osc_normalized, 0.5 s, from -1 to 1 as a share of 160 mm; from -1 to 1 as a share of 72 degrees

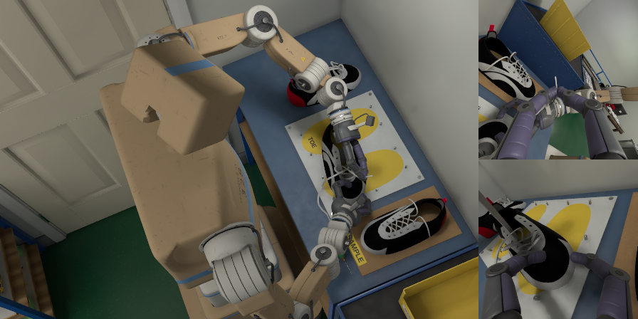R 419 -48 34, 63 62 -48, 48 -79 -39, 34, tips 0 -26 130, 0 25 130. L 408 -77 214, -7 -95 -30, -60 -20 78, 0, tips 0 4 146, 0 -6 148. Base. Camera 51 -580 1660, 5 43 -90, 92 -37 -12

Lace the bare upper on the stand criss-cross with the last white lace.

[0.000, 0.000, 0.000, 0.000, 0.000, 0.000, 0.47, 0.000, 0.000, 0.000, 0.000, 0.000, 0.000, 0.002, -0.037, 0.051, 0.000, 0.000, 0.000, 1.00, 0.000, 0.000, 0.000, 0.000, 0.000, 0.000, 0.000, 0.000, 0.000]
